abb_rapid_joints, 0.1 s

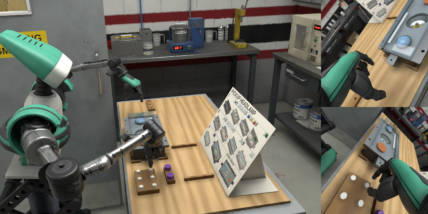R joints 87 69 -72 105 117 -74 -55, 461 -214 77, 1 1 -100, 4 100 1, 13, tips 15 27 124, 15 66 126, 7 44 74, -10 40 66, -22 39 59. L joints 76 94 -53 122 99 -63 0, 449 318 136, 1 0 -100, -87 49 -1, 52, tips 15 -1 124, 15 -93 125, 6 -43 74, -10 -40 66, -21 -39 59. Torso joints 208. Base. Camera 348 -1269 773, 14 91 -40, 99 -17 -3
T_ROB_R: MoveAbsJ [86.5,69.4,-71.7,105.5,117.1,-73.6,-55.4], vmax, fine, tool0;
T_ROB_R: g_MoveTo 12.8;
T_ROB_R: Set_thumb [15.0,27.1,124.2];
T_ROB_R: Set_index [15.2,66.3,125.6];
T_ROB_R: Set_middle [6.6,43.5,74.4];
T_ROB_R: Set_ring [-9.9,40.0,66.0];
T_ROB_R: Set_little [-21.6,39.2,59.4];
T_ROB_L: MoveAbsJ [75.7,94.0,-52.9,121.8,98.6,-62.7,-0.4], vmax, fine, tool0;
T_ROB_L: g_MoveTo 52.1;
T_ROB_L: Set_thumb [15.1,-0.8,124.3];
T_ROB_L: Set_index [15.0,-92.5,125.3];
T_ROB_L: Set_middle [5.7,-43.2,73.8];
T_ROB_L: Set_ring [-9.7,-39.9,65.6];
T_ROB_L: Set_little [-21.2,-39.0,59.4];
Set_torso [207.9];
Set_base [0.0,0.0,0.0];

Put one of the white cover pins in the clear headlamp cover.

T_ROB_R: MoveAbsJ [84.9,69.6,-72.1,105.5,116.4,-72.2,-56.4], vmax, fine, tool0;
T_ROB_R: g_MoveTo 12.6;
T_ROB_R: Set_thumb [14.8,28.0,124.0];
T_ROB_R: Set_index [14.9,65.8,124.7];
T_ROB_R: Set_middle [6.5,43.6,74.5];
T_ROB_R: Set_ring [-10.3,40.1,66.6];
T_ROB_R: Set_little [-21.0,39.2,59.3];
T_ROB_L: g_MoveTo 38.4;
T_ROB_L: Set_thumb [15.1,-12.8,124.3];
T_ROB_L: Set_index [15.0,-80.5,125.3];
T_ROB_L: Set_middle [5.7,-43.2,73.9];
T_ROB_L: Set_ring [-9.8,-40.0,65.5];
T_ROB_L: Set_little [-20.9,-39.0,59.5];
Set_base [-0.2,-0.1,0.0];
